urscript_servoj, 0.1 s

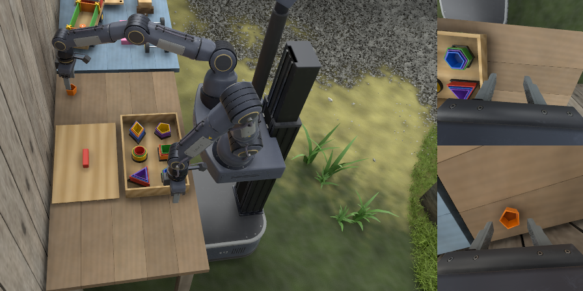R joints 9 74 -21 32 1 70 -3, 668 -353 73, 0 0 -100, 20 98 0, 63. L joints 3 17 -14 135 -35 28 15, 300 280 132, 0 0 -100, 0 100 0, 50. Torso joints 518. Base. Camera 482 1043 1439, -23 -58 -79, -97 19 14
servoj([0.1546, 1.2829, -0.3622, 0.5588, 0.0102, 1.2279, -0.0457]) # right
rq_move(110) # right
servoj([0.0504, 0.2912, -0.2408, 2.3502, -0.6053, 0.4821, 0.2532]) # left
rq_move(139) # left
set_torso([0.518])
set_base([0.000, 0.000, 0.0000])

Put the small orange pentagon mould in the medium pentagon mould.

servoj([0.1688, 1.3066, -0.3602, 0.5056, 0.0111, 1.2555, -0.0505]) # right
set_base([0.000, 0.000, -0.0001])
